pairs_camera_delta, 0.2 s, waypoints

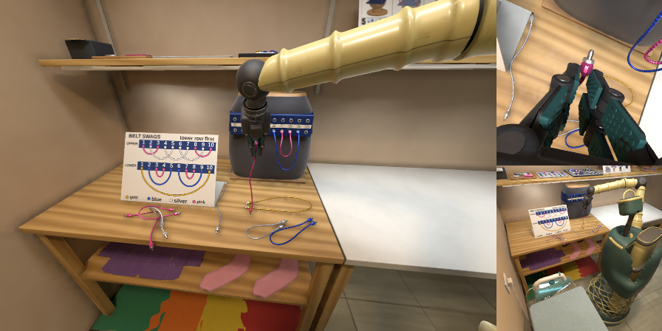R 27 -61 582, 6 59 81, 100 -4 -4, 11. Head -9 28. Camera 1290, 0 -88 -47

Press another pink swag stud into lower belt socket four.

position x=+5 y=-28 z=+55 rotation rx=+1.3 ry=+3.3 rz=+4.5 grip=-11
